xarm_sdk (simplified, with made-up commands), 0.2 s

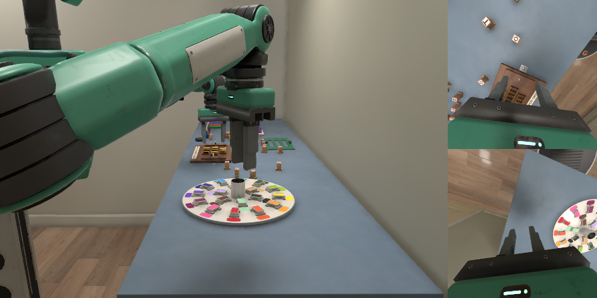R 389 -441 225, -1 0 -100, -14 99 0, 29. L 558 244 97, -1 0 -100, -100 10 1, 62. Base. Camera 172 -949 387, 33 91 -25, 94 -34 -1
right.set_servo_cartesian([389.2, -441.5, 224.7, 179.9, -0.3, -171.8])
right.set_gripper_position(228)
left.set_servo_cartesian([557.7, 243.8, 97.2, 179.4, -0.3, -95.7])
left.set_gripper_position(478)
base.move(0.0, 0.0, 0.0)

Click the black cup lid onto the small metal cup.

right.set_servo_cartesian([389.3, -441.4, 224.9, 180.0, -0.3, -171.8])
left.set_servo_cartesian([566.9, 305.7, 97.0, 179.3, -0.1, -80.2])
